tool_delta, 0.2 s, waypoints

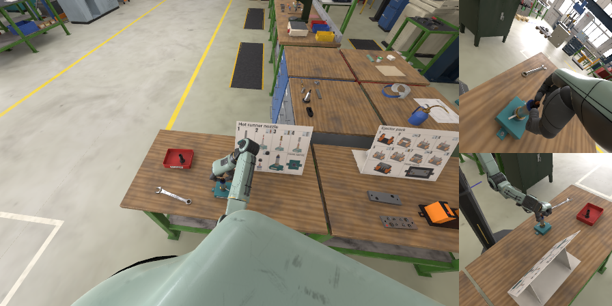R -38 806 451, 0 100 1, -100 0 -6, 10, tips 22 34 129, 24 73 130, 8 52 89, -13 49 79. Base. Head -62 52. Camera 926, 0 79 62, 100 0 0

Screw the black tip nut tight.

R501501499500501500499t500498500i500495500m500500500r500500500 B500500500
